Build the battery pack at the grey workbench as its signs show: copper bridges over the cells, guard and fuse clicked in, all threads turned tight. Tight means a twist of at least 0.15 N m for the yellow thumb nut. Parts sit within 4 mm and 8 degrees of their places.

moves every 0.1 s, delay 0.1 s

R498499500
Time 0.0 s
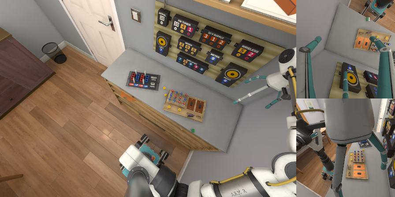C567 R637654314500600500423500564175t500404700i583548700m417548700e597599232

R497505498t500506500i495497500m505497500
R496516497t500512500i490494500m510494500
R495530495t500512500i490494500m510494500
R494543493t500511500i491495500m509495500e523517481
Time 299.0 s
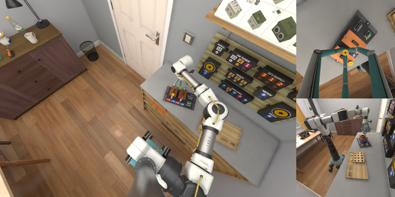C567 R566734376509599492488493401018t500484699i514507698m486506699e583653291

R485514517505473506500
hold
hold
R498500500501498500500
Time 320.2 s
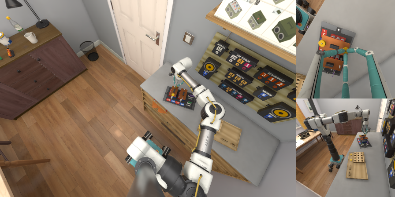C567 R561740382500600500533500594009t500490700i509506699m490505700e582658292

R499499499500418499500
R499499499500418499500
R499499499500418499500e498502501
R499499499500419500500
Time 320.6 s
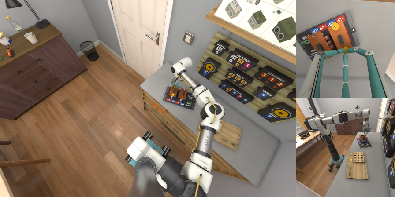C567 R561740382500600500448500586009t500490700i509506699m490505700e582659292

R499499499500419500500
R498499499500419500500e497503503
R498500499500418500500
R499499500500418499500
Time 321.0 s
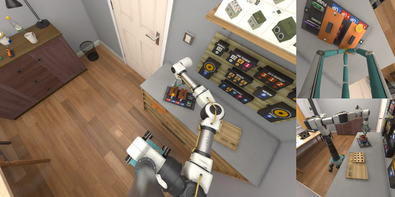C567 R561740382500600500401500515009t500490700i509506699m490505700e582659292

R499499500500418499500e496503502
R499499500500419499500
R499499499500419500500
R498499499500419500500e498502501
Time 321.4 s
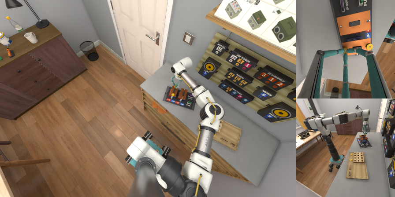C567 R561740382500600500425500433009t500490700i509506699m490505700e582660292

R499499499500418500500
R499499499500422500500
R498503499500443500500
R499506500500471500500
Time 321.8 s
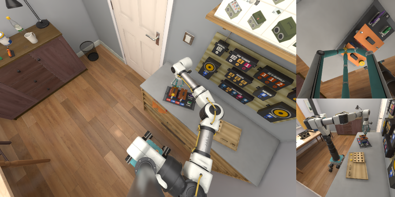C567 R561740382500600500502500400009t500490700i509506699m490505700e582661292

R499506500500510500500e497502501
R499504500500543499500m501500500e497499500
R499504499500565499500e498499501
R499503500500576500500e499501500
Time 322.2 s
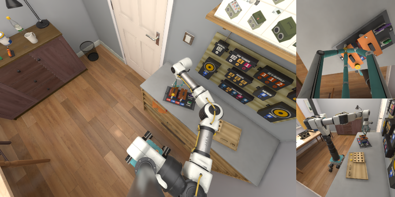C567 R561741383500600500493500400009t500490699i509506699m491506699e582661293

R500503499500580500500m500499500
R500503499500582500500e498500502
R500503499500583500500m500498500
R499503499500583500500t500499500
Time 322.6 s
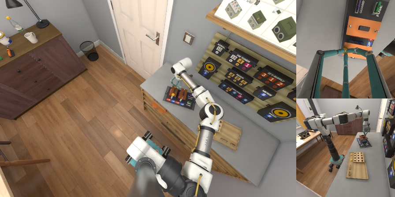C567 R561741383500600501421500439009t500490699i509506699m491506699e582660292

R499503499500583500500i500499501e498501501
R499503499499583500500
R500503499499583500500
R500503499500583500500e498500501
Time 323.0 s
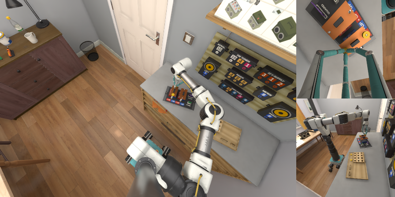C567 R561741383500600500403500522008t500489699i509504699m491505699e582660293

R500503499500583500500t500500501i500501501m500499501
R500503499500583500500
R499503499500583500500e498500501
R499504499500583500500
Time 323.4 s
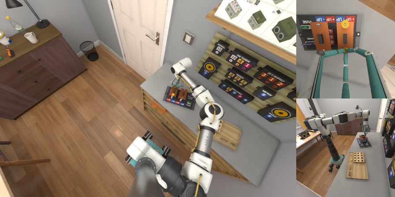C567 R561741383500600500455500589007t500490700i509505700m492505700e582660293

R499504499500583500500t500499500e498498501
R499504499500583500500e498499500
R499504499500583500500i500502500e497500502
R499504499500583500500m499499500e497500502
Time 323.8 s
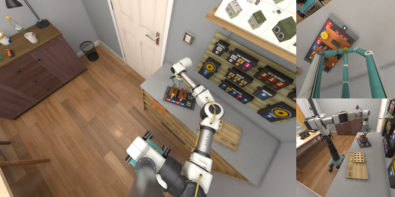C567 R561740383500600500530500595007t500490700i509504700m492505700e582658293

R499504499500583500500m498499500e497500502
R498503499500583500500e498499500
R498503499500583500500i500503501
R499503499500582500500e498499501
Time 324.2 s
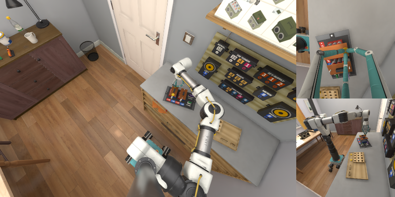C567 R561741383500600500596500527007t500490699i509504699m491505699e581657293

R499503499500582500500
R499503499500579500500
R499503499500559500500t500499501i501503501m498500501e498499501
R499503499500535500500
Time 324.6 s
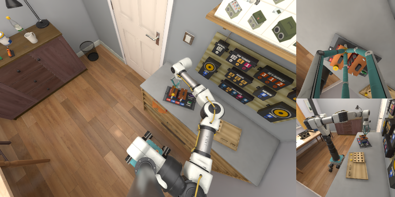C567 R561741383500600500583500445007t500490699i509505699m491505699e581656293

hold
hold
Rt500498500
hold
